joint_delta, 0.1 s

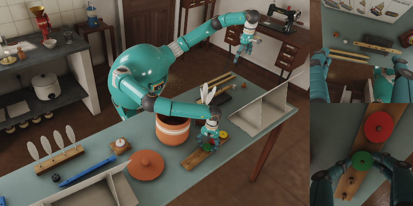R joints 121 44 -88 58 103 -86 17, 651 -136 31, 0 0 -100, 92 39 0, 40, tips 0 -28 145, 12 28 146, -12 29 146. L joints 160 80 -105 73 -62 113 -64, 505 352 318, -1 0 -100, 0 -100 0, 126, tips 0 75 145, 12 -74 147, -12 -74 147. Torso joints 372. Base. Camera 1031 -908 1007, -54 54 -64, 71 71 0

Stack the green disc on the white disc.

R502500501500500498500485t500510498i500494499m500492499 B500500500
